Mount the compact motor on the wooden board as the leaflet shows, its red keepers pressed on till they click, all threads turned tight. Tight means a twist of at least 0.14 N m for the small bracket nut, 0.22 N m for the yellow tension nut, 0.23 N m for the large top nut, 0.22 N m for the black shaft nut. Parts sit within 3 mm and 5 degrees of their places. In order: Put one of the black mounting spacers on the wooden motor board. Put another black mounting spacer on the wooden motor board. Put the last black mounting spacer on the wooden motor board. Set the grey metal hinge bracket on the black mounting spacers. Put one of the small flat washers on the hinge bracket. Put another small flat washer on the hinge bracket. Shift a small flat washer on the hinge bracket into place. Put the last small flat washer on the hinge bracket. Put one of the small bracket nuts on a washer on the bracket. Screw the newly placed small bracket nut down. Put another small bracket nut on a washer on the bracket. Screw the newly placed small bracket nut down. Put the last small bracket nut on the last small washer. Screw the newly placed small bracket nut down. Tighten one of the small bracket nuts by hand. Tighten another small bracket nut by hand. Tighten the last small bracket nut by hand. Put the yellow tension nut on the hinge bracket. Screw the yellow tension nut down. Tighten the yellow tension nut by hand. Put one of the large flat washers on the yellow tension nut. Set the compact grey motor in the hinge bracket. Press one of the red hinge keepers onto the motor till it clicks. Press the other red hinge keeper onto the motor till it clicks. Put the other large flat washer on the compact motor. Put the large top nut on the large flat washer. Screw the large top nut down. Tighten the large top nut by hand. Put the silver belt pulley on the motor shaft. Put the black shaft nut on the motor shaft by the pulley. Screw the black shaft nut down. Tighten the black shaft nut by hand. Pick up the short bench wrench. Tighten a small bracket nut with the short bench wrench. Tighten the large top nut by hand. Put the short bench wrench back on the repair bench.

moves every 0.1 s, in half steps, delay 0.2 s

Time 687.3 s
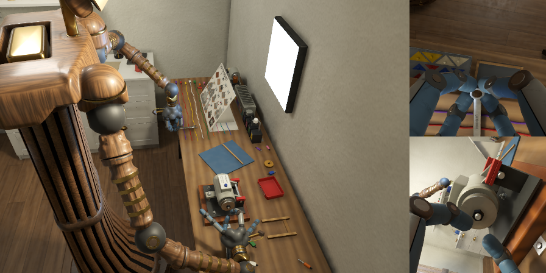C541 R540816481485499599459591494025t500478663i646500657m500523663r354500658e462762414 L461835659499600500411499545013t500514676i515500674m502481678r483501677e382703687

L497492495501500495500
L498484489503500489500i473499481m493539470r538495471
L499474482502500485500
L499472475504502484500
L503478463503510489500m492540469
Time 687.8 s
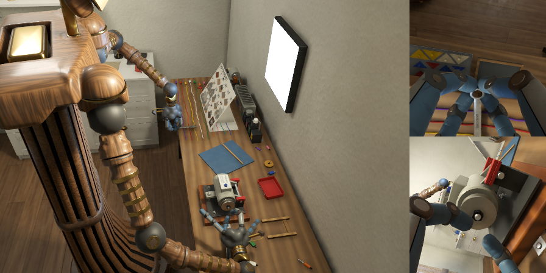C541 R540816482485499599459591494025t500478663i646500657m500523663r354500658e462762414 L461834659503600501411502545013t500514676i515500674m502481678r482501678e379703687

L510488452501518495500
L516494434501526497500t500478485i474500482r538494471
L519494416500532500500
L520494406500534500500
L521494403500534500500e573508498
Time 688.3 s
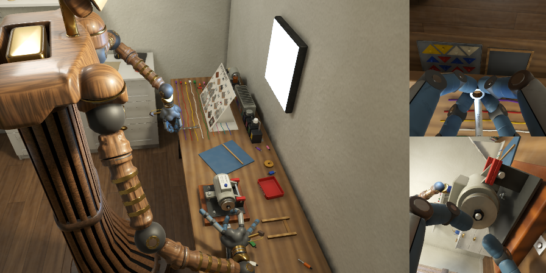C541 R540816482485499599459591494025t500478663i646500657m500523663r354500658e462762414 L463829647512599502418509556014t500514676i514500674m501481678r482501678e377704687

L519492404500534500500i475500483m492540469r538493470
L520492406499536498500
L521494403497536499500
L521492403498534501500
L522492405500534500500i476500484r539493470
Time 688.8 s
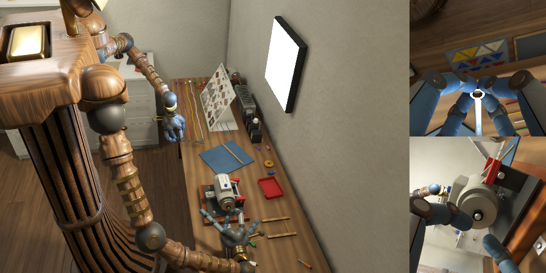C541 R540816481485499599459591494025t500478663i646500657m500523663r354500658e462762414 L470828618511599497443509582014t500514676i514500674m501481678r482501678e401707685

L522494405499536498500
L519494404499536498500t500479486m491540468
L518492407500534500500
L519492411499532498500
L518494419499530498500i478499485m491541468r539492469
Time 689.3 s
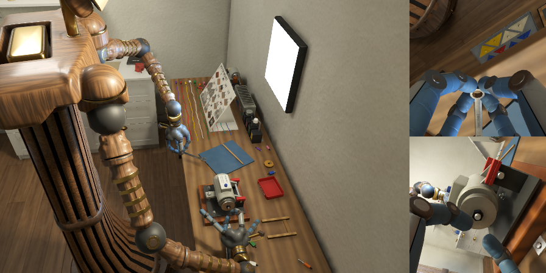C541 R540816481485499599459591494025t500478663i646500657m500523663r354500658e462762414 L476826592509599494473508596014t500514676i514500674m501481678r482501678e425712677

L513496441500526500500
L510498459497520499500t499480487i480497487r540492468
L511500465497514499500e539498476
L512504462499510498500
L516506460499510498500
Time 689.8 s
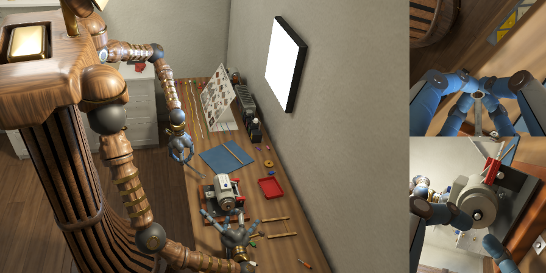C541 R540817481485499599459591494025t500478663i646500657m500523663r354500658e462762414 L481825574508599491497509600013t500513676i513502673m500481678r481501678e441713668

L518508461499510498500t499481487i481497488m491541467r541492467
L516508469500508500500
L510506478500506500500
L504502491499504498500t499481488i482496489
L499500498t499482488
